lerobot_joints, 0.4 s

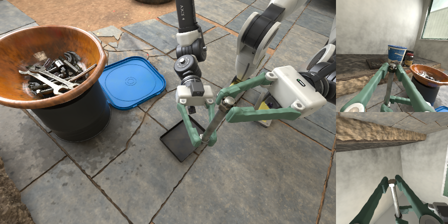R joints 67 21 -101 58 59 19 56, 588 -51 379, 72 69 4, -69 72 -2, 21. L joints 64 20 -91 93 54 -5 -156, 581 -45 520, 83 -55 3, -55 -84 -2, 23. Torso joints 127. Camera 792 -37 747, -47 -29 -83, -62 78 8
{"right_j1.pos": 66.9, "right_j2.pos": 20.7, "right_j3.pos": -101.3, "right_j4.pos": 58.0, "right_j5.pos": 59.3, "right_j6.pos": 19.0, "right_j7.pos": 56.3, "right_grip.pos": 17, "left_j1.pos": 64.3, "left_j2.pos": 19.9, "left_j3.pos": -91.3, "left_j4.pos": 93.2, "left_j5.pos": 54.3, "left_j6.pos": -4.8, "left_j7.pos": -156.1, "left_grip.pos": 18, "t1.pos": 127.5}

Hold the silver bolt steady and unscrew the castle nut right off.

{"right_j1.pos": 66.8, "right_j2.pos": 20.7, "right_j3.pos": -101.3, "right_j4.pos": 58.0, "right_j5.pos": 59.4, "right_j6.pos": 19.0, "right_j7.pos": 56.2, "right_grip.pos": 0, "left_j1.pos": 64.3, "left_j2.pos": 19.9, "left_j3.pos": -91.4, "left_j4.pos": 93.2, "left_j5.pos": 54.5, "left_j6.pos": -4.8, "left_j7.pos": -156.7, "left_grip.pos": 0, "t1.pos": 127.6}
